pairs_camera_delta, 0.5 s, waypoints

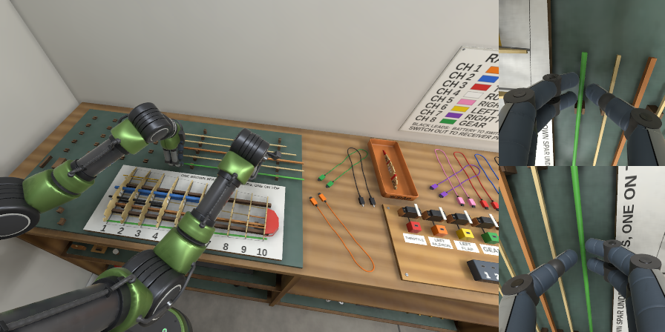R 6 11 753, -2 50 86, -14 85 -50, 8, tips 0 -13 146, 12 12 147, -12 12 147. L -241 -24 767, -4 61 79, 14 -78 61, 7, tips 0 13 146, 12 -12 147, -12 -12 146. Base. Camera 650, 4 -62 -79

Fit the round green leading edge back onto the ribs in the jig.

R: position x=-2 y=+8 z=+10 grip=+1 thumb thumb_x=+0 thumb_y=+0 thumb_z=+0 index index_x=+0 index_y=+0 index_z=+0 middle middle_x=+0 middle_y=+0 middle_z=+0 | L: position x=-3 y=+8 z=+11 rotation rx=-0.3 ry=-0.1 rz=-0.4 grip=+1 thumb thumb_x=+0 thumb_y=-1 thumb_z=+0 index index_x=+0 index_y=+0 index_z=+0 middle middle_x=+0 middle_y=+0 middle_z=+0 | base forward=+0 left=+0 turn_left=+0.0
